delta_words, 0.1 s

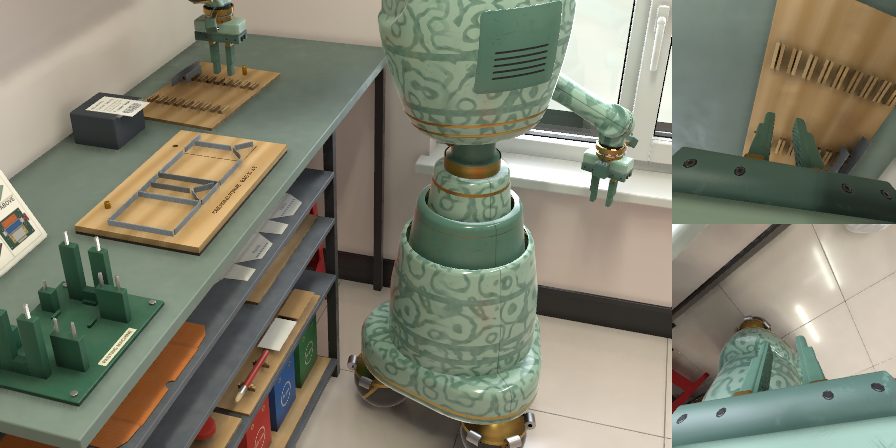R 640 1103 1912, -1 100 0, 78 1 -62, 30. L -275 768 1964, 0 100 0, -95 0 32, 24. Base. Camera 1652, -1 52 85, 100 2 0

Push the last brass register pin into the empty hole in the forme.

L right 12 down 3 away 54 tipaway 0 B500500500
